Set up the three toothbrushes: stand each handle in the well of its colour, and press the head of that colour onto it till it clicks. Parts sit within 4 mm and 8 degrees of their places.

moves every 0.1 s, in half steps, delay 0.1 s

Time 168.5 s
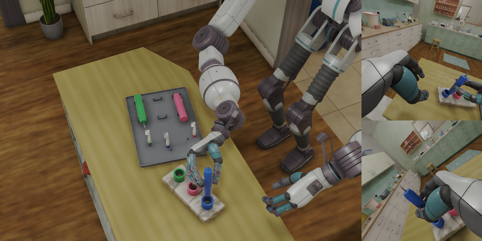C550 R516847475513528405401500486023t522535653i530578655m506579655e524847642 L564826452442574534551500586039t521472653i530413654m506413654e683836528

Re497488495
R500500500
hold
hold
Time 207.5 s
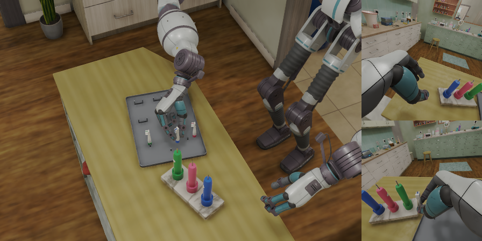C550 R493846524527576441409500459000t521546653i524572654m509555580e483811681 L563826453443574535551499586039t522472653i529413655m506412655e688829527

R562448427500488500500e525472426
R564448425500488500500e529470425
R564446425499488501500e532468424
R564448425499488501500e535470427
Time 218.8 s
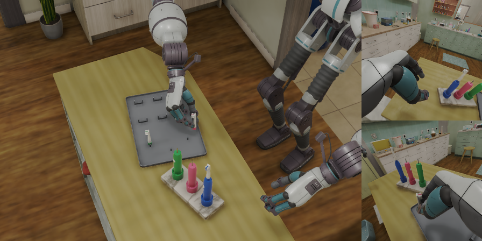C550 R504850541550577460437500422000t522545653i524572654m509554581e479812696 L563826453443574535551500586039t522472653i529413655m506412655e688829527

R502444416499538501500e519482415
R503440415499538501500e523476408
R503440415499538501500e528474405
R503444415501540501500e536474399
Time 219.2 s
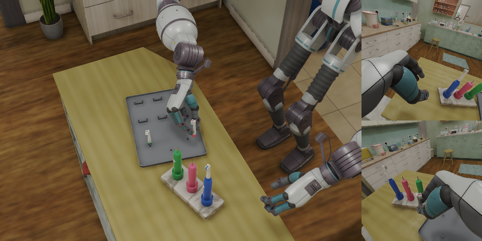C550 R504838524538577448419500441000t522545653i524572654m509555579e483808678 L563826453443574535551499586039t522472653i529413655m506412655e688830527

R502442413501540501500e543470397
R505446410500538503500e552466391
R505450410499536501500e557464393
R503466415499530501500e559470403
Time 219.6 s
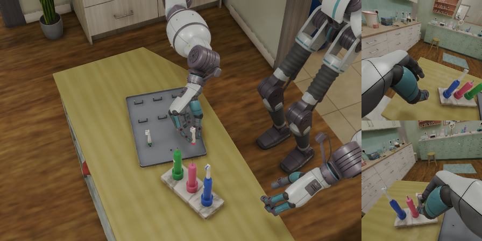C550 R503827506523577440407500464000t522545653i524572654m509555579e493801657 L563826453443574535551499586039t522472653i529413655m506412655e688829527

R503482425500522503500e556478419
R501500445
R499508465
R496508483
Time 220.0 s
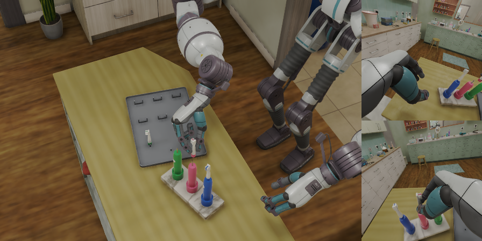C550 R503824492515577438403500476000t522545653i524572654m509555579e502798645 L563827453443574535551499586039t522472653i529413655m506412655e688829527

hold
hold
hold
hold
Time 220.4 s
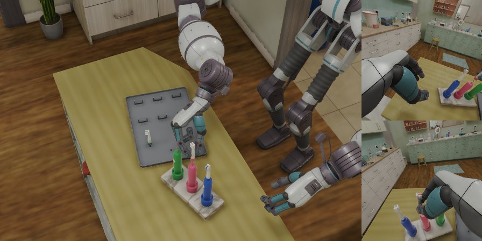C550 R503824491515577438403499476000t522545653i524572654m509555579e502799644 L563826453443574535551500586039t522472653i529413655m506412655e688829527

hold
R500502500500502497500t502515495i503486495m500501499
R497506500501502496500t502517494i503485494
R497510500501500496500i503484494
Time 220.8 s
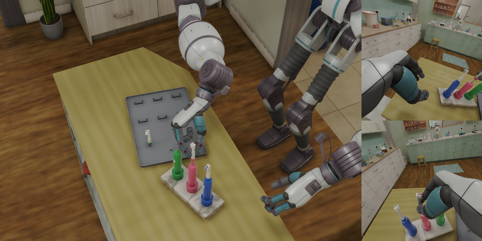C550 R503825491516577438403501477000t522545652i525571654m509556579e502799644 L563826453443574535551500586039t522472653i529413655m506412655e688829527

R497512500501498496500
R497512500
R499512499
R500512500
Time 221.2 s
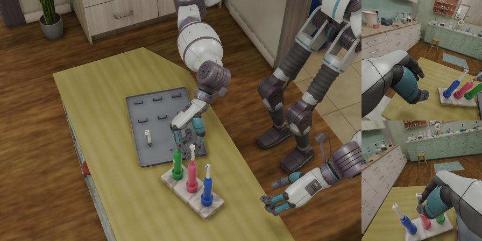C550 R503827491518577438403503476000t522546652i525571654m509556579e502801644 L563826453443574535551500586039t522472653i529413655m506412655e688829527

R500512500
R500510500
R500510500
R500512500
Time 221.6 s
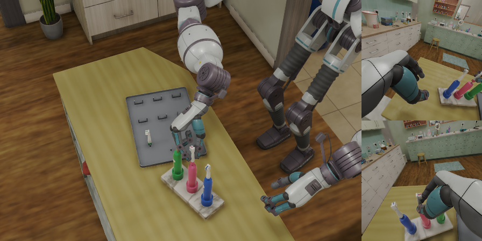C550 R503829491518577438403503476000t522546652i525571654m509556579e502802644 L563826453443574535551500586039t522472653i529413655m506412655e688829527

R500516500
R499518499
R499520499
R500518497e500502500
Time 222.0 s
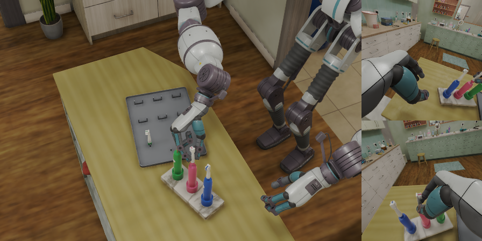C550 R503831491518577438403503476000t522546652i525571654m509556579e502803644 L563826453443574535551500586039t522472653i529413655m506412655e688829527

R501518499
R500520500
R499524499
R498528496
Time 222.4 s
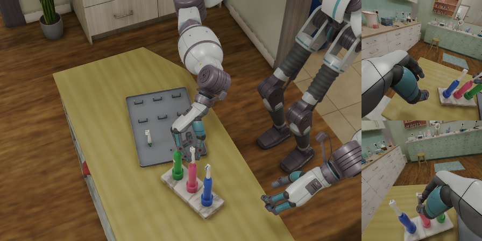C550 R503832491517576438403502476000t523546652i526571654m509556579e502803645 L563826453442574535551500586039t522472653i529413655m506412655e688830527

R498530496
R498530496
hold
R500522494
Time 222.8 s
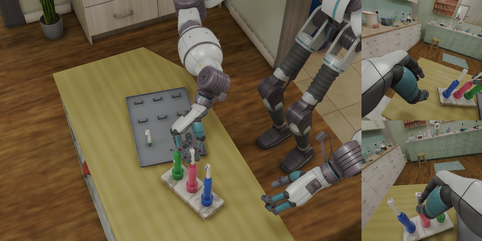C550 R503833491518576438403502476000t524545652i526571654m509556579e502804645 L563826453442574535551500586039t522472653i529413655m506412655e688830527

hold
hold
R500508497501500499500
R500500497500500500500t500513496i501488496
